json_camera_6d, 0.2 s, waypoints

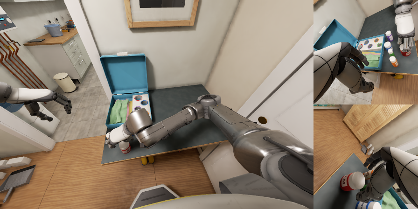R -177 197 545, -7 51 86, -96 20 -19, 75, tips 11 6 134, 25 96 135, 7 96 135, -11 43 71. L -416 42 444, 0 70 72, -70 51 -50, 48, tips 13 -19 134, 25 -83 135, 7 -83 135, -11 -83 131. Base. Head -12 46. Camera 633, 0 -70 -72
{"right": {"position": [-0.177, 0.197, 0.545], "rotation": [0.264, 0.841, -0.473, -0.962, 0.195, -0.190], "gripper": 0.075, "thumb": [0.011, 0.006, 0.134], "index": [0.025, 0.096, 0.135], "middle": [0.007, 0.096, 0.135], "ring": [-0.011, 0.043, 0.071]}, "left": {"position": [-0.416, 0.042, 0.444], "rotation": [0.709, 0.507, -0.490, -0.705, 0.508, -0.495], "gripper": 0.048, "thumb": [0.013, -0.019, 0.134], "index": [0.025, -0.083, 0.135], "middle": [0.007, -0.083, 0.135], "ring": [-0.011, -0.083, 0.131]}, "base": [0.000, 0.000, 0.000], "head": [-0.202, 0.799]}

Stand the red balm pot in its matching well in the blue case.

{"right": {"position": [-0.179, 0.209, 0.557], "rotation": [0.254, 0.843, -0.474, -0.965, 0.184, -0.189], "gripper": 0.075, "thumb": [0.011, 0.005, 0.134], "index": [0.025, 0.096, 0.135], "middle": [0.007, 0.096, 0.135], "ring": [-0.011, 0.043, 0.071]}, "left": {"position": [-0.416, 0.042, 0.444], "rotation": [0.709, 0.507, -0.490, -0.705, 0.508, -0.495], "gripper": 0.048, "thumb": [0.013, -0.019, 0.134], "index": [0.025, -0.083, 0.135], "middle": [0.006, -0.083, 0.135], "ring": [-0.011, -0.083, 0.131]}, "base": [0.000, 0.000, 0.000], "head": [-0.203, 0.799]}
